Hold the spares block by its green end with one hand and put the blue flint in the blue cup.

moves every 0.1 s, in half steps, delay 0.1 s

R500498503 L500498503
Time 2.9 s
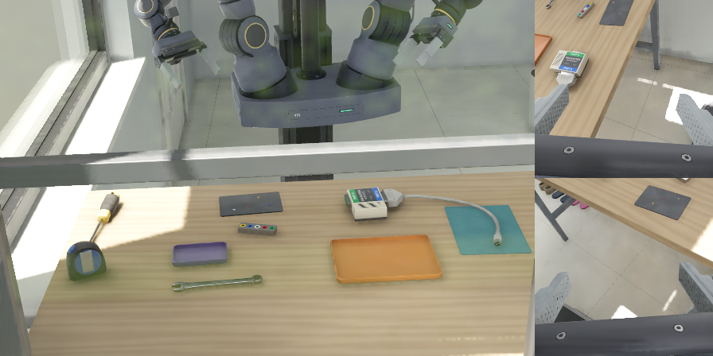C526 R450666735553561442424504435110e460575805 L576656717433562458469527591110e608579808

B503499500
B511496500
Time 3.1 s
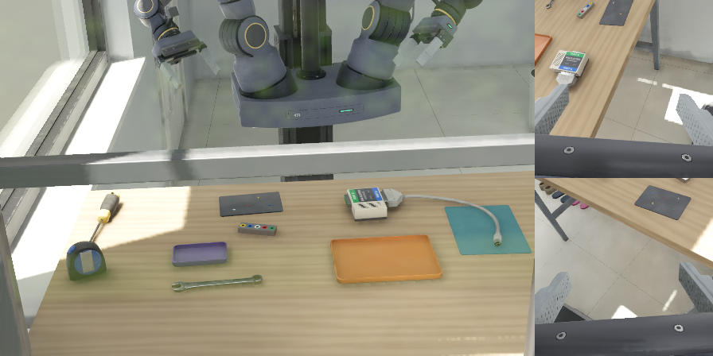C526 R450666735554561442424504435110e460575805 L576656717433562458469527591110e608579808

B522491500
B532487499
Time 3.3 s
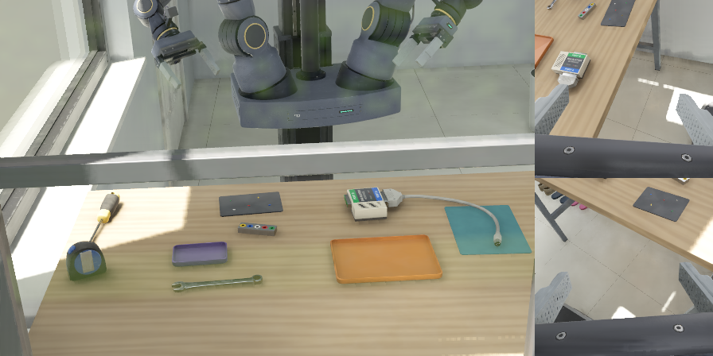C526 R449665730553561441424504435110e459574800 L575655713433561458469528591110e606579803

B541483499
B549480499
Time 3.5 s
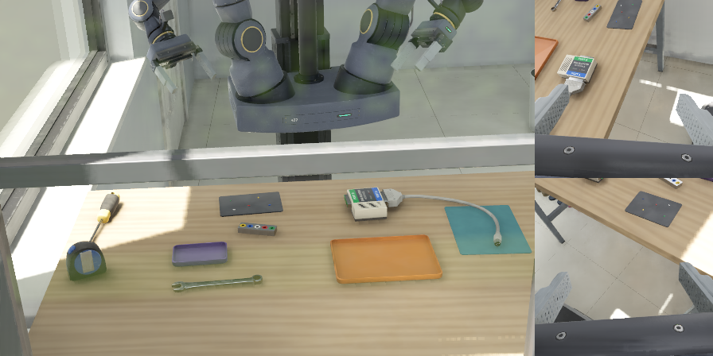C526 R447666724553561441424504435110e458574797 L573656706433561458469528591110e605579799

R499502496 L499502496 B554478499
B558477499
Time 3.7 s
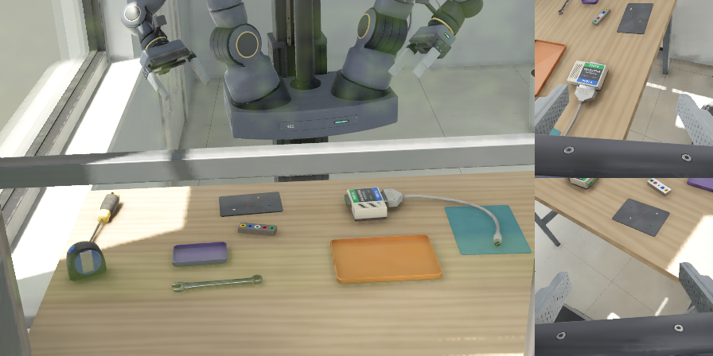C526 R443666708553561441424504435110e453574779 L569656690433562459469527591110e601579780

B559476499
B559476499
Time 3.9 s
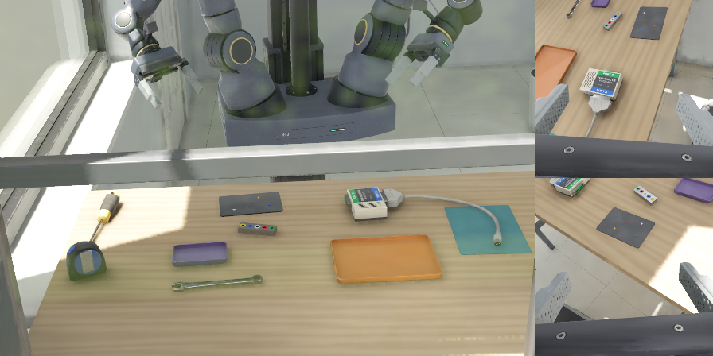C526 R441666698553561441424504435110e452575772 L566656680433562459469527591110e599579774

B557477499
B552479499
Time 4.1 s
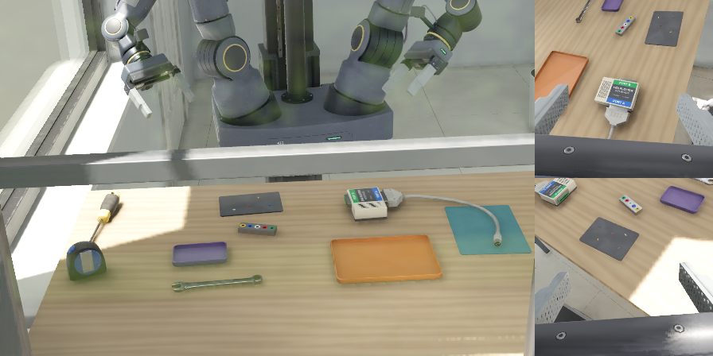C526 R437666685553561441424504435110e448575759 L563656666433562459469527591110e596579760

B544482499
L501496507 B537485499
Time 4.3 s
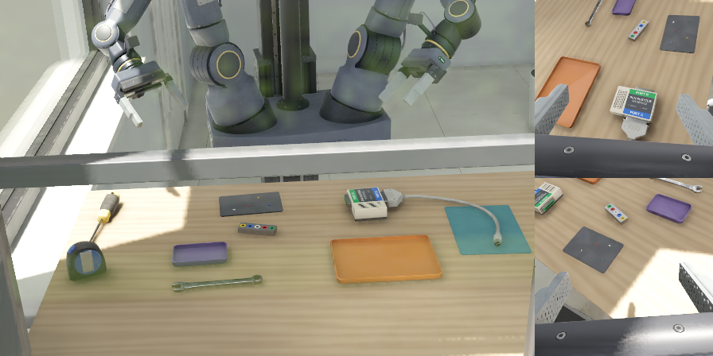C526 R434666673553561442424505435110e445575746 L559656654433562459470527591110e592579748

B527489499
B516493499
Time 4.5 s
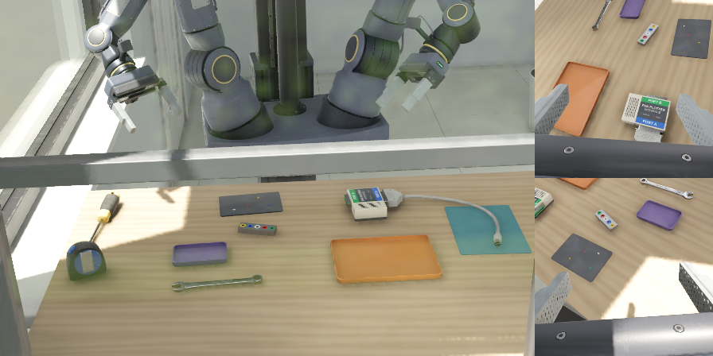C526 R431666665553561441424505436110e443574738 L557656646433562459470527591110e590579739

B507497500
hold
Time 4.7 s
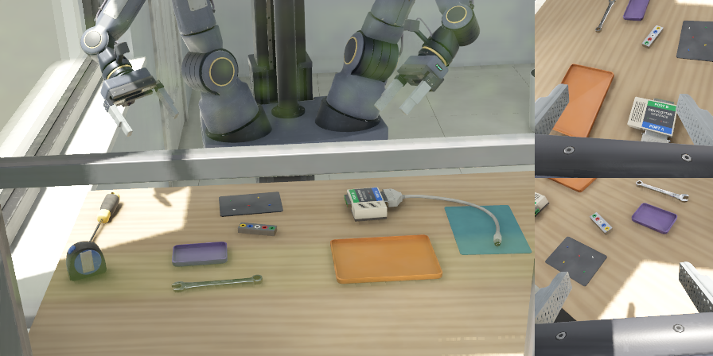C526 R430666662553561441424504436110e442574734 L556656643433562459470527591110e589579735

hold
hold
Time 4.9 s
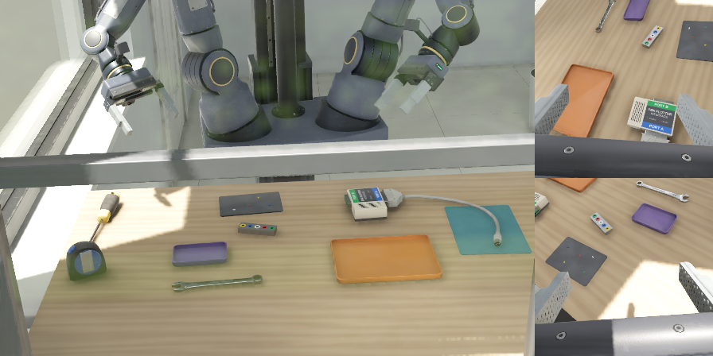C526 R431666663553561441424504436110e441574733 L556656644433562459470527591110e589579734

hold
hold
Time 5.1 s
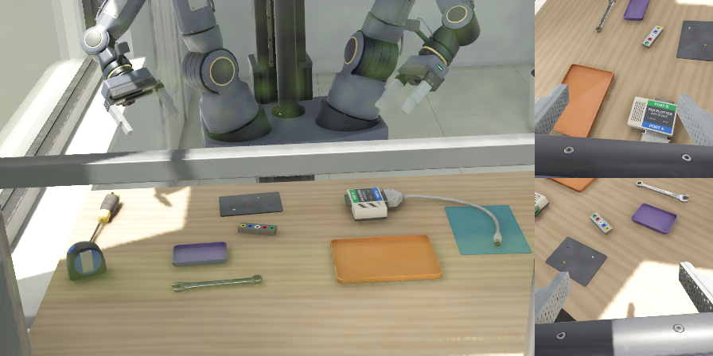C526 R431666663553561441424504436110e441574733 L556656644433562459470527591110e589579734

hold
R514506498500496500460 L489506496500502500460
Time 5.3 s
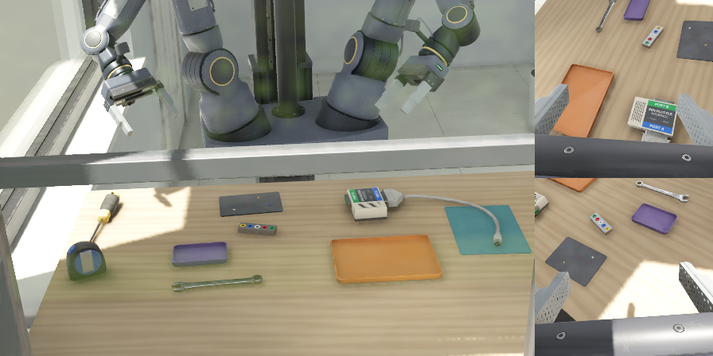C526 R431666663553561441424504436110e441575733 L556656643433562459470527591110e589579734

R533512492500490500460 L476512491501504502460
R549520489500482500460 L461520486504506502460
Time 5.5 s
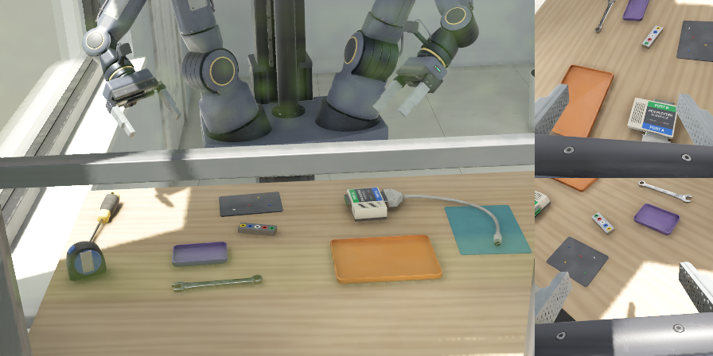C526 R433667662554561443425504434110e441575733 L555657643432562460471527592109e589579733

R557524490498476501500 L451526484504506502460
R560526490498470501460 L443532481505510503460
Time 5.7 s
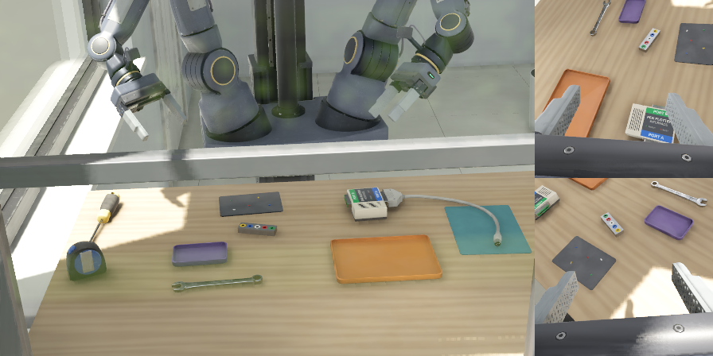C526 R439669661559561447431504428088e439575732 L550659641431562463473525593080e589580729

R560526490498468501460 L438536480507514502472
R557526490498468501460 L435538477508514503500
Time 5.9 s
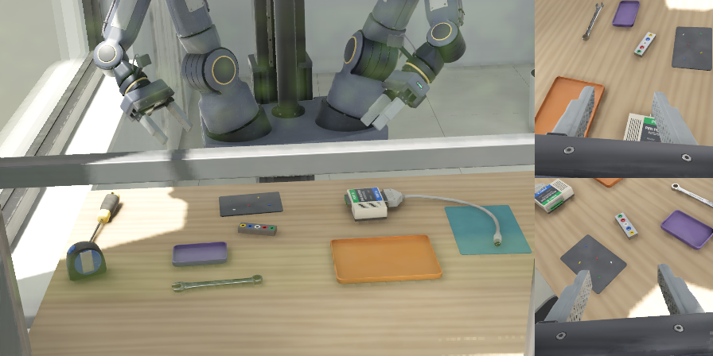C526 R445672659564561454439503421060e435576730 L544663639429562467476523594051e589581723

R554524492500468500465 L433538479508516503500
R551522495498466501500 L438538480510516502500
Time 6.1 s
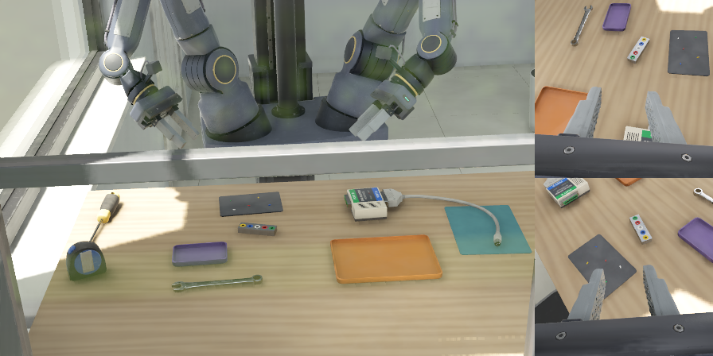C526 R452675658569562462450503414031e431577726 L536668636426562474482519596045e589583715

R550522496498468501500 L439538482510516502500
R547524496498468501500 L439538485510516502500
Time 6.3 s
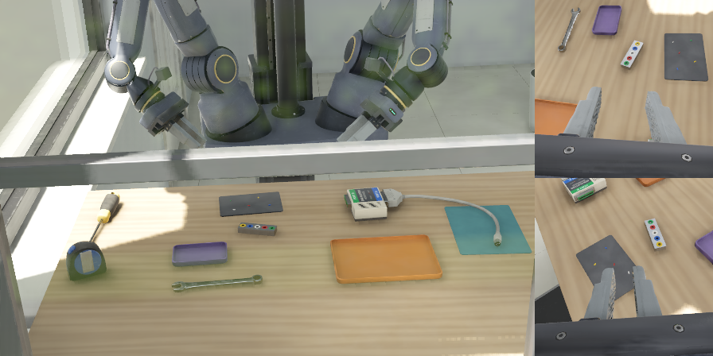C526 R457678657573562471461502408017e427579721 L529672634424563481488515598045e588586707

R549526495498468501500 L440540483510516502500
R547526496498468501500 L442540482510516502500
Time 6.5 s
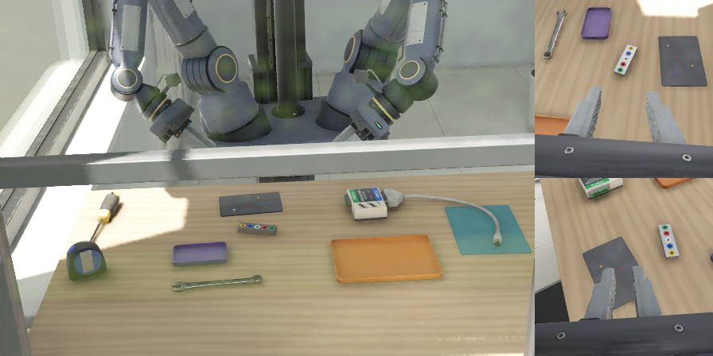C526 R463681656576562480473502404017e423581716 L522677632423563488494511599045e586589699

R547526496498468501500 L440542483510516502500
R548528497498468501500 L440546486507516502500
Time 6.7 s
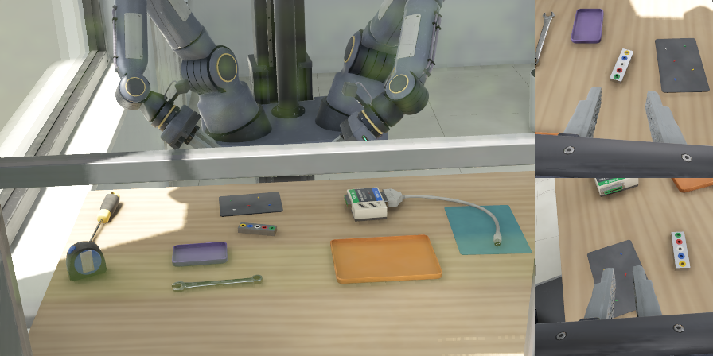C526 R468684656577562489485501401017e420584710 L516681629422562496501507600045e583593691

R548532497498468501500 L444546485507512502500
R553536496498468501500 L444548488507512502500
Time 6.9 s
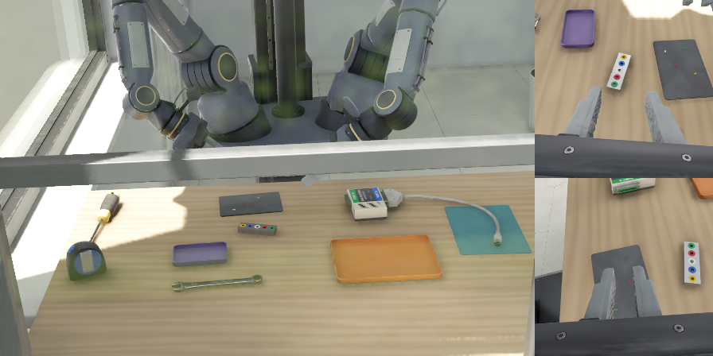C526 R473688655578563499497501400017e418587704 L509687628421562502506504600045e579599684

R555542497500468500500 L447550488506510500500
R555550497500474500500 L453550488504506499500
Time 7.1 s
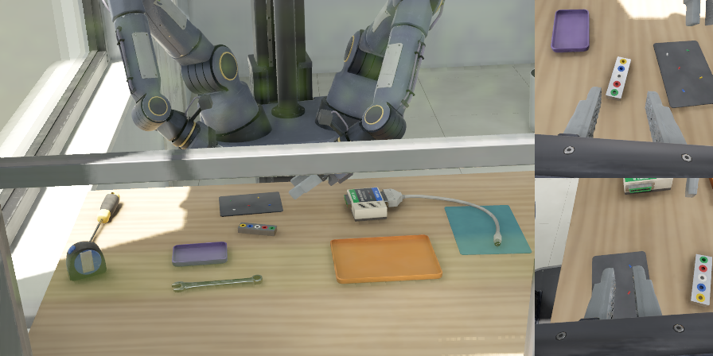C526 R479692654577563508510501401017e417591695 L503692626421561508511501599045e575604677

R555554497497480500500e498554425 L458548492
R547550499497488500500 L466544495
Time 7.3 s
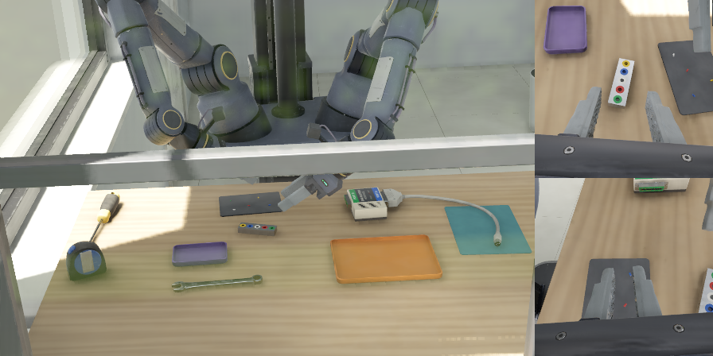C526 R487699654576563517521500402017e416599682 L497699624422562510513499599045e570611671

R535546501 L475538498
R521536503 L486528502
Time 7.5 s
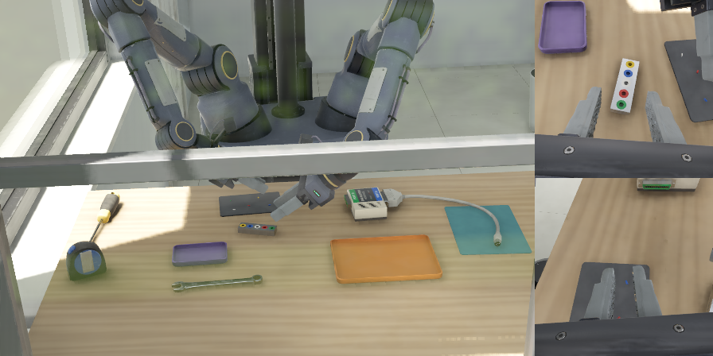C526 R490704653576563518523500403017e416602679 L494703624422562510513499599045e568613669

R514526504 L491518502
R507514505 L497510503
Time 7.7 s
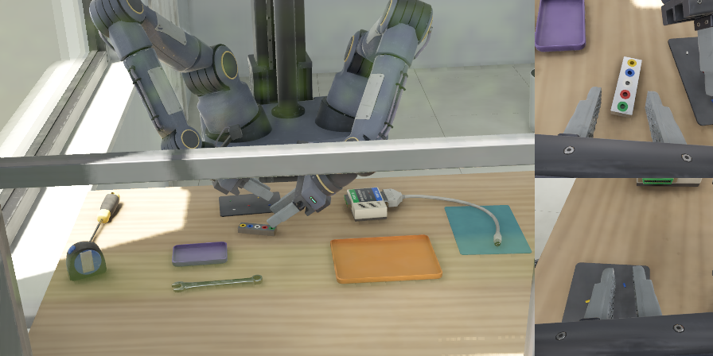C526 R492707654576563518523500403017e417605675 L493706624422562510513500599045e567615668

hold
hold
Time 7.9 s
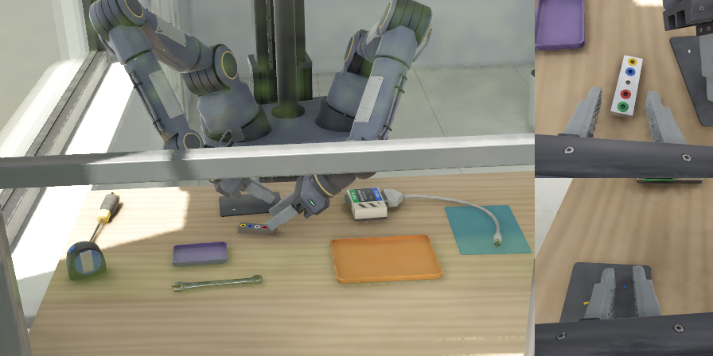C526 R493709654576563518523500403017e416607674 L492707624422562510512500599045e567616667

R500498500
hold
hold
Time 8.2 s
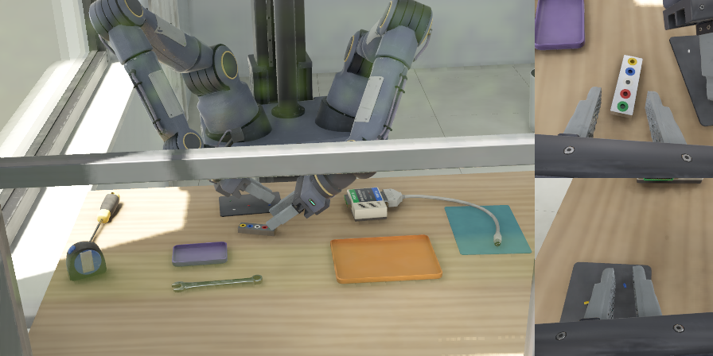C526 R492709654576563518523500403017e416607674 L492707624422562510512500599045e567616667

R503498503
L500496503
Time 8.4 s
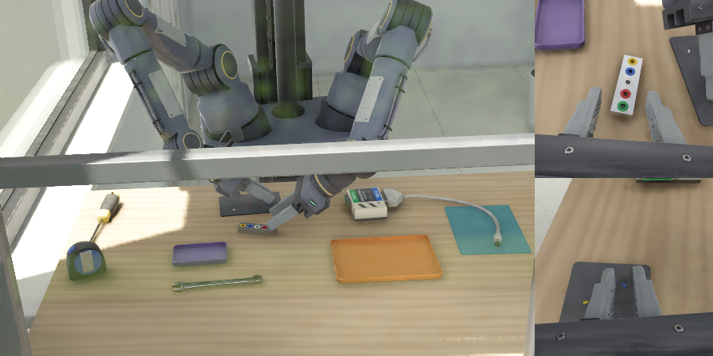C526 R492709654576563518523500403017e416607674 L492707624422562510512500599045e567616667

hold
hold
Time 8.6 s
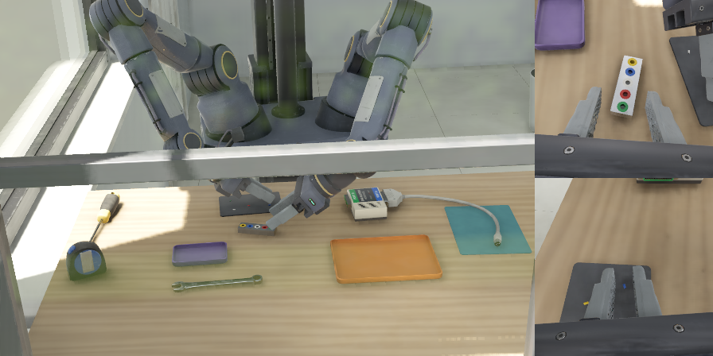C526 R493709654576563518523500403017e416607674 L492707624422562510512500599045e567616667

hold
L501502502
R500504503 L500504503
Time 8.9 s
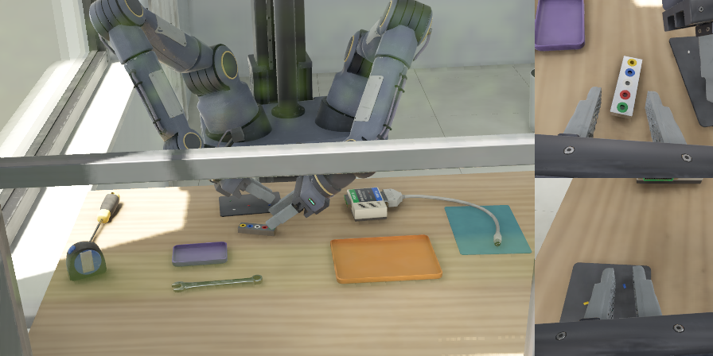C526 R493709654576563518523500403017e416607674 L492707624422562510512500599045e567616667

R500508503 L497506503
R501508502 L497508503
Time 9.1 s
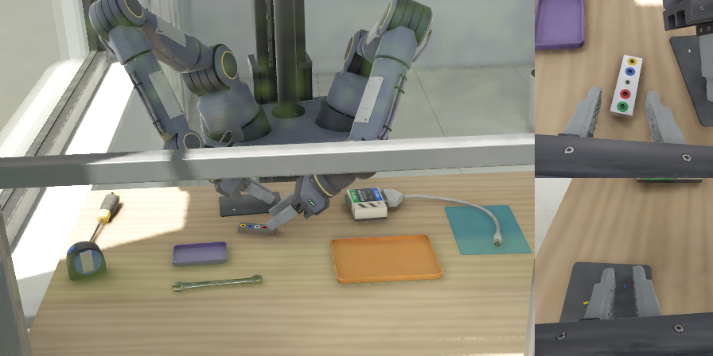C526 R493709654576563518523500403017e416607674 L492707624422562510512500599045e567616667

R501506502 L497508503
R503506503 L497508503
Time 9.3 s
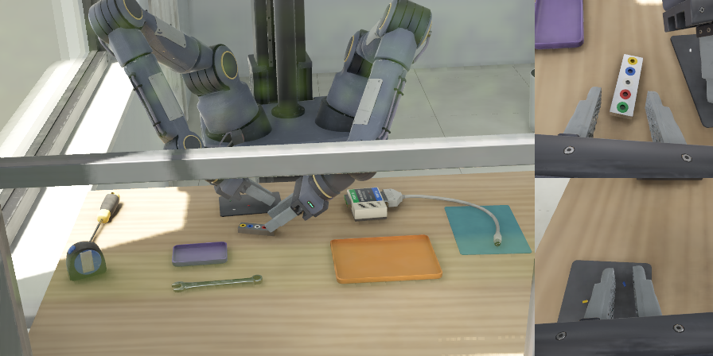C526 R493710654576563518523500403017e416608673 L491708624422562510512500599045e567617667

R503506503 L497508503
L497508503
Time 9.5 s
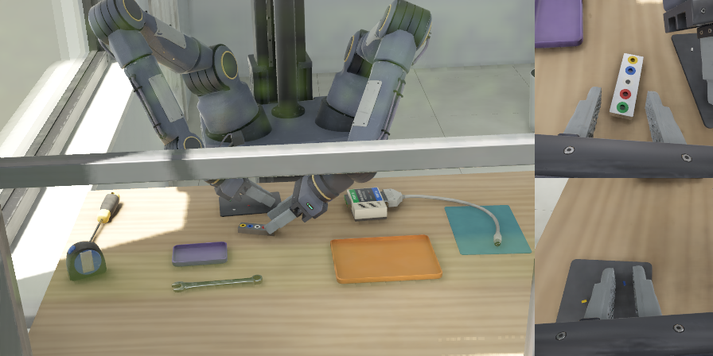C526 R493711654576563518523500403017e416609673 L491709624422562510512500599045e567618666

R503500503 L498506504
R503500503 L498506504
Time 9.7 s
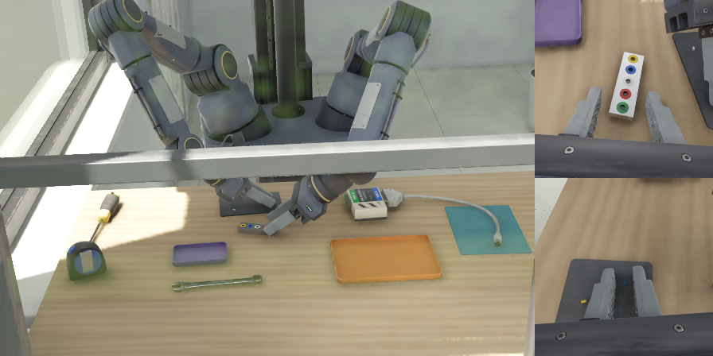C526 R493711654576563518523500403017e416609672 L491711625422562510512500599045e566619666

L498506501
R501500502
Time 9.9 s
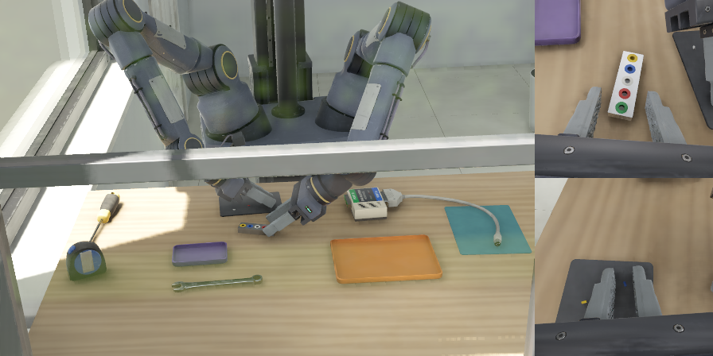C526 R493712654576563518523500403017e416609672 L490712625422562510512500599045e566619666

R501502502
hold
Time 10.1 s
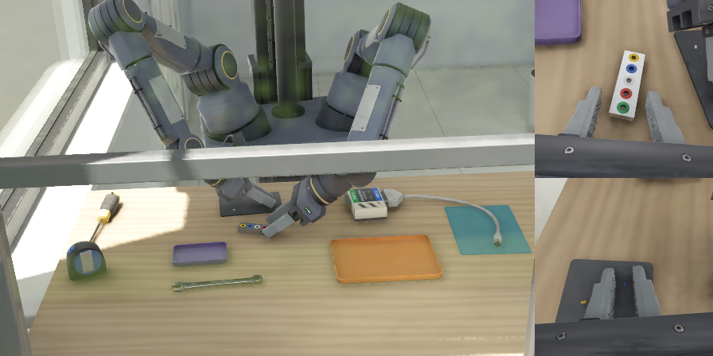C526 R493712654576563518523500403017e416610672 L490712625422562510512500599045e566620665

hold
R501502502
hold
R501498502
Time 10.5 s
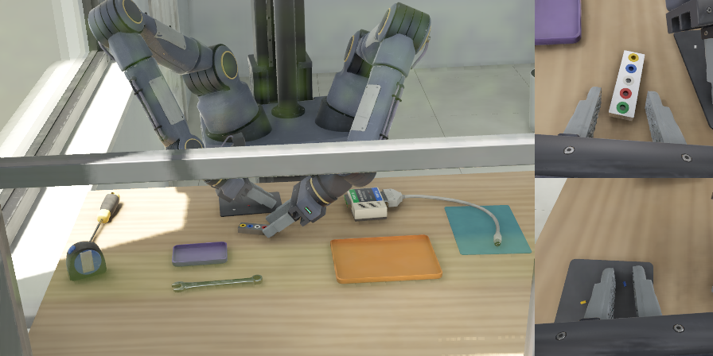C526 R493712654576563518523500403017e416610672 L490712625422562510512500599045e566620665

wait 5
R500500503500500500488 L501498502500500500460
L501498502500500500460
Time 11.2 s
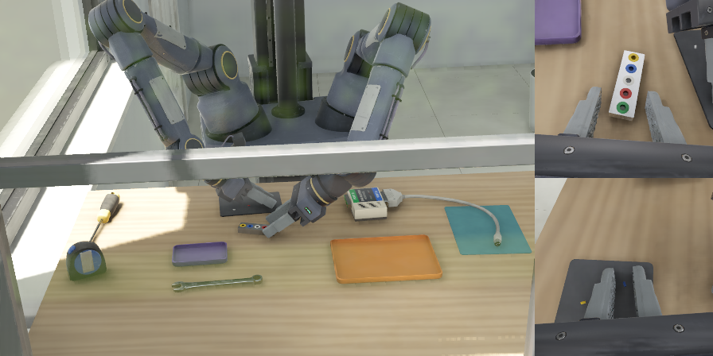C526 R493712654576563518523500403017e416610672 L490712625422562510512500599045e566620666

L501498502500500500460
L501498502500500500461
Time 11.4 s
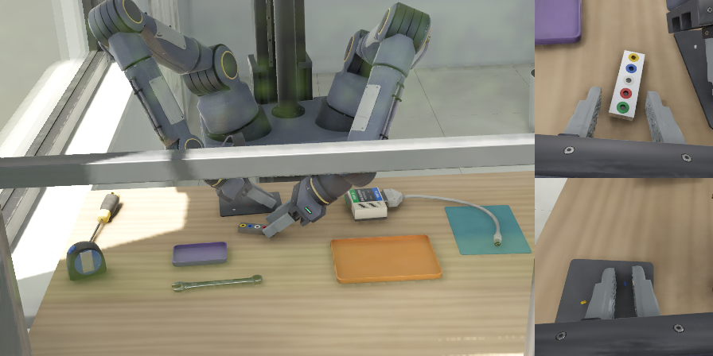C526 R493712654576563518523500403009e416610672 L490712625422562510512500599039e566620666

hold
hold
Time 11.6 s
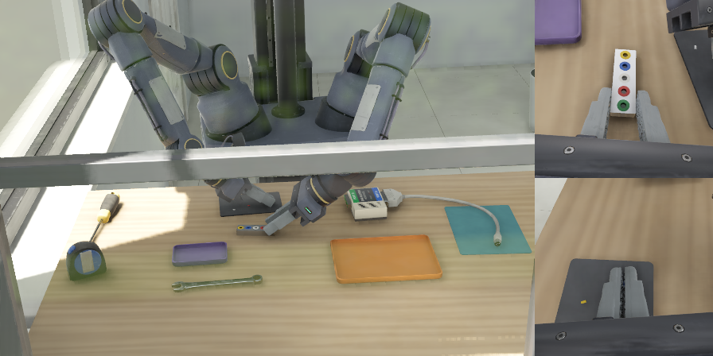C526 R493712654576563518523500403002e416610672 L490711625422562510512500599024e566620666

hold
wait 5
R497484497500502500500
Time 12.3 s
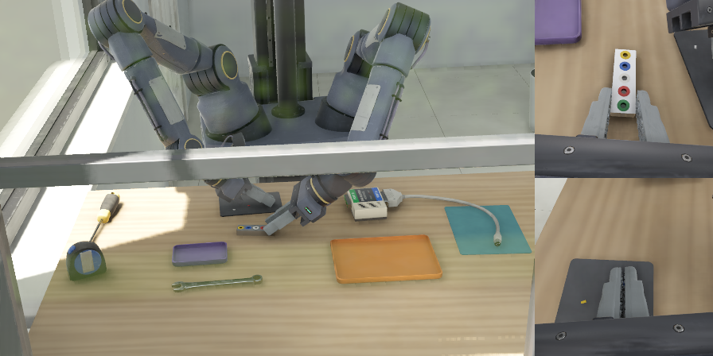C526 R493712654576563518523500403002e416610672 L490711625422562510512500599024e566620666

R492470491500504500500
R485466483498514501500
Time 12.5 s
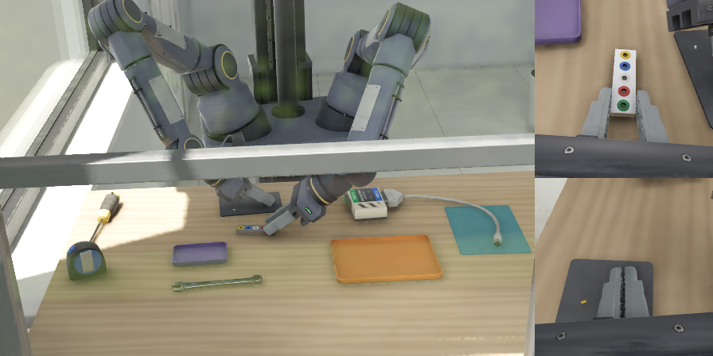C526 R493711654576563517522500402002e416609673 L490712625422562510512499599024e566620666

R479470473498524501500 L500500503
R475478469500530500500
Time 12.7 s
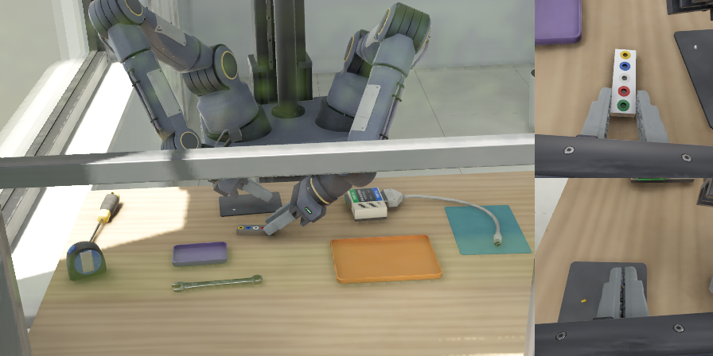C526 R491707652577563514518500402002e416605676 L490712625422562510512500599024e566620666

R472486468500534500500
R474490467500534500500
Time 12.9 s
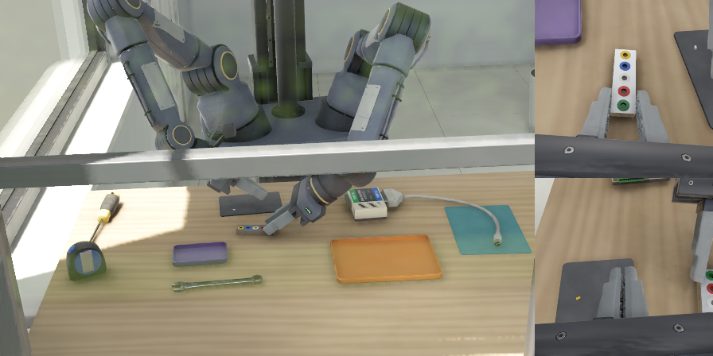C526 R487704647578563502503500400002e413602681 L490712625422562510512500599024e566620665

R475490469500534500500
R475494469500534500500
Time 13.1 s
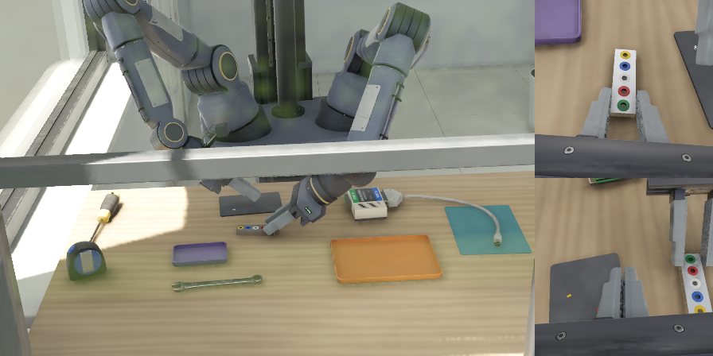C526 R485704644577563495493500400002e412602683 L490712625422562510512500599024e566620665

R474496467500534500500
R474498467500534500500
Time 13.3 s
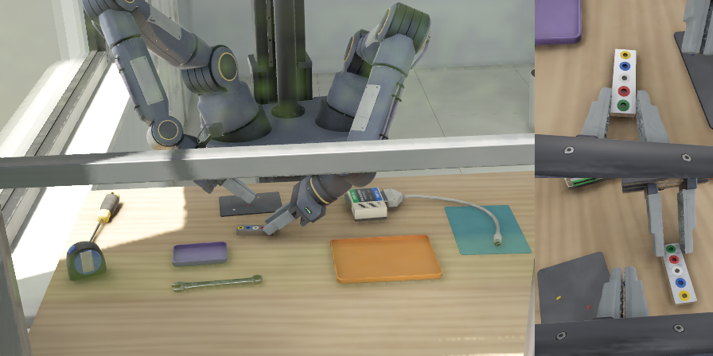C526 R482703641576563485480500402002e411601685 L490712625422562510512500599024e566620665

R474502470500530500500
R474506470500524500500
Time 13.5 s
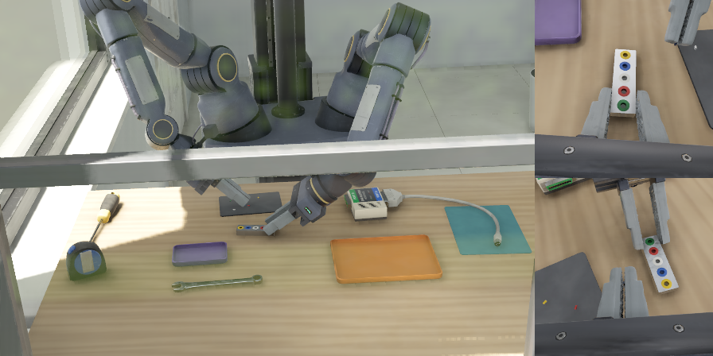C526 R479703637573563475468500405002e409602687 L490712625422562510512500599024e566620665

R476508470498520501500
R483512475498512501500
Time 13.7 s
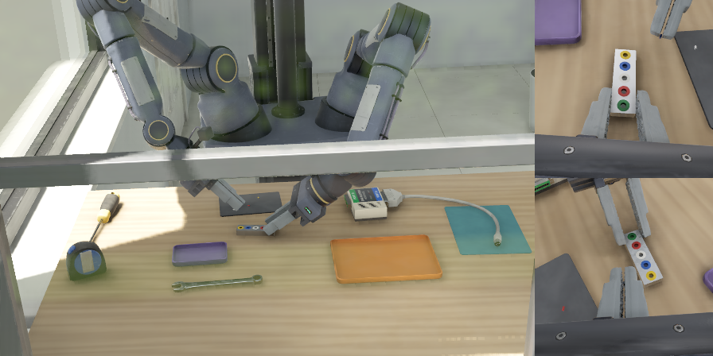C526 R476704633571563469459501409002e407603688 L490712625422562510512500599024e566620665

R491516484
R498512494
